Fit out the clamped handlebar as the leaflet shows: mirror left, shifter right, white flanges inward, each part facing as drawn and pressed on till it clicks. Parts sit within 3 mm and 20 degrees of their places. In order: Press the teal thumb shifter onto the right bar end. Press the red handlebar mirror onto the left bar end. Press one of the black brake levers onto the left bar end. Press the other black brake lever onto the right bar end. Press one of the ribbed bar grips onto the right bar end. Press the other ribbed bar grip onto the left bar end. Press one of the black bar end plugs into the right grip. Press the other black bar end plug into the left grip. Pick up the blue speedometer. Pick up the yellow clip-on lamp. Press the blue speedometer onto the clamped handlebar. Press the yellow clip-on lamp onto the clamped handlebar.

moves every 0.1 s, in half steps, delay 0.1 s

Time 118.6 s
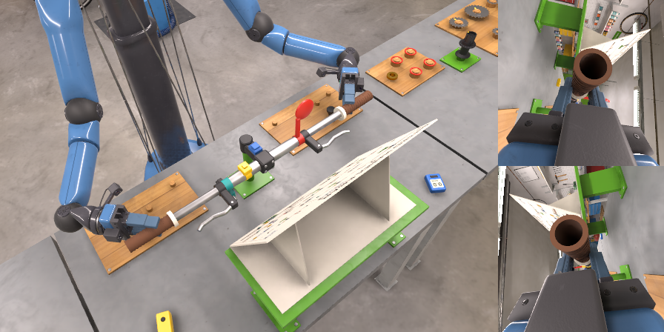C552 R434700359599500485500600500031e370685446 L562701454485499401500400501031e498684540

R506500506 L494498497
R505500504
hold
hold
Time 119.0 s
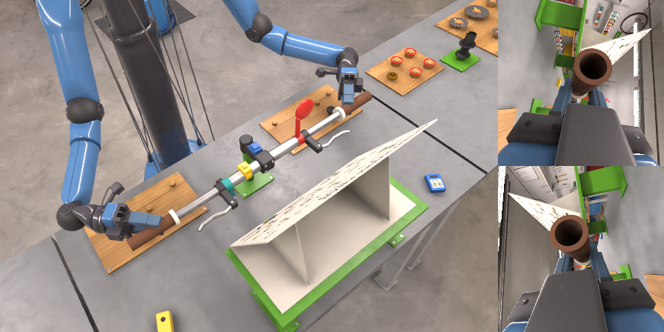C552 R435700360599500485500600500031e370686447 L561700453485500401500400500031e497685540

R512500510 L486500491
R526498520 L472500481
R543498534 L455498467
R555498543 L442498458
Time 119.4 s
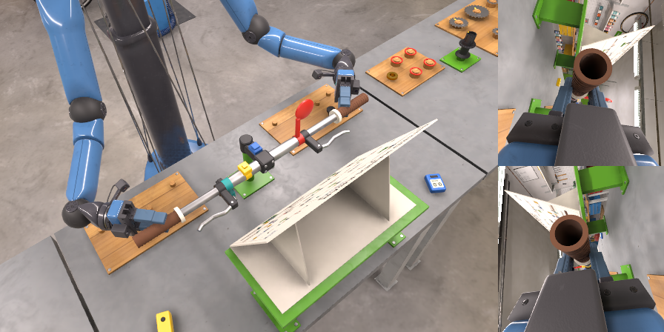C552 R439700363599500485500600500031e371687449 L557700450486500401500400500031e494686540

R558500546 L438500456
R558500546 L441500457
R555498543 L444500459
R549498537 L449500464
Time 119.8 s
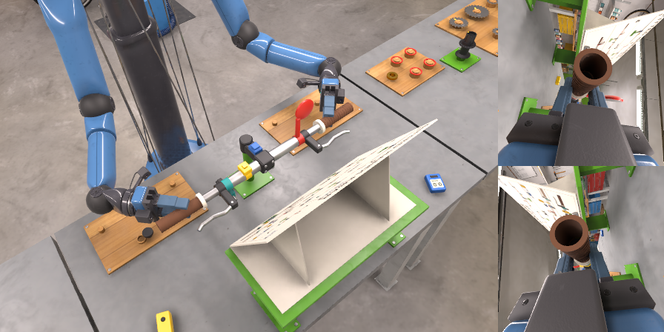C552 R453700372599500485500600500031e374691457 L544700440485500401500400500031e485690539

R536500529 L461500473
R525500521 L475500482
R517500516 L480500488
R516498514 L481500490
